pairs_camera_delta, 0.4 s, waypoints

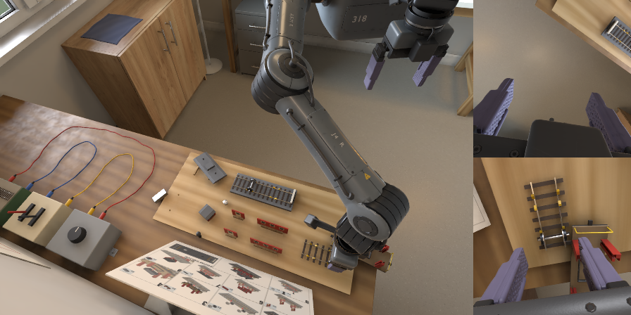R 260 249 684, 11 52 84, 36 -81 46, 64. L 341 -168 571, 9 56 83, -100 5 7, 94. Base. Camera 1611, -9 -55 -83

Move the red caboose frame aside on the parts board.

R: position x=+4 y=+10 z=+20 rotation rx=-1.6 ry=-0.7 rz=+1.2 grip=-1 | L: position x=+1 y=-2 z=+1 rotation rx=+0.2 ry=+0.0 rz=+0.0 | base forward=+0 left=+0 turn_left=+0.0
